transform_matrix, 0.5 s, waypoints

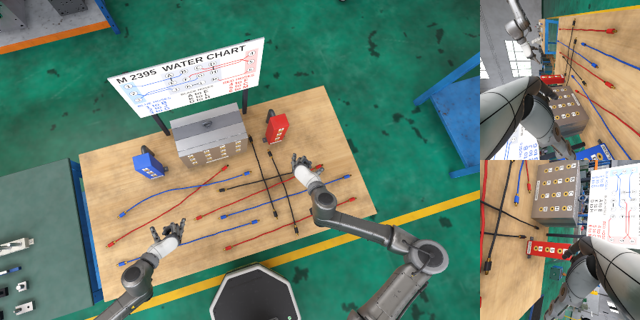R 679 -396 232, 49 -58 -64, 76 65 0, 74, tips 9 -10 133, 17 112 134, 6 47 80, -11 43 71. L 606 202 232, 76 0 -65, 0 100 0, 73, tips 9 10 133, 17 -111 135, 7 -47 80, -11 -43 71. Base. Camera 509 -47 1350, 23 -8 -97, -30 -95 1
right matrix: -0.417 0.763 0.494 0.679 0.490 0.647 -0.584 -0.396 -0.765 -0.001 -0.644 0.232; gripper: 0.074; thumb: 0.009 -0.010 0.133; index: 0.017 0.112 0.134; middle: 0.006 0.047 0.080; ring: -0.011 0.043 0.071
left matrix: -0.645 -0.003 0.764 0.606 -0.001 1.000 0.004 0.202 -0.764 0.002 -0.645 0.232; gripper: 0.073; thumb: 0.009 0.010 0.133; index: 0.017 -0.111 0.135; middle: 0.007 -0.047 0.080; ring: -0.011 -0.043 0.071
base: 0.000 0.000 0.000

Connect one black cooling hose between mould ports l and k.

right matrix: -0.359 0.832 0.423 0.682 0.536 0.555 -0.636 -0.392 -0.764 -0.002 -0.645 0.195; gripper: 0.054; thumb: 0.010 0.002 0.133; index: 0.016 0.094 0.135
left matrix: -0.632 -0.190 0.751 0.623 -0.122 0.982 0.145 0.172 -0.765 0.000 -0.644 0.217; gripper: 0.056; thumb: 0.011 -0.002 0.133; index: 0.016 -0.099 0.135; middle: 0.006 -0.047 0.080
